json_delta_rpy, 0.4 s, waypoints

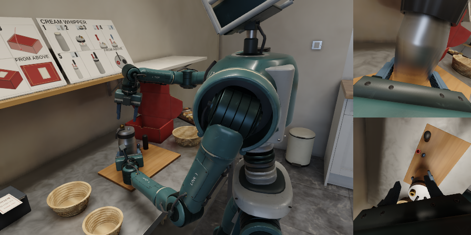R 540 -164 239, 21 -1 -98, -93 -30 -20, 61. L 527 -124 82, 52 -85 -9, -85 -52 1, 77. Base. Camera 25 696 598, 29 -89 -35, -95 -30 -3

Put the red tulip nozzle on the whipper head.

{"right": {"position": {"x": 12.2, "y": -52.9, "z": -74.2}, "rotation": {"roll": -3.6, "pitch": 6.3, "yaw": 31.9}, "grip": 0.43}, "left": {"position": {"x": 0.0, "y": 0.3, "z": 1.5}, "rotation": {"roll": -0.1, "pitch": 0.1, "yaw": 0.1}, "grip": 0.58}, "base": {"forward": -0.3, "left": -0.1, "turn_left": 0.0}}
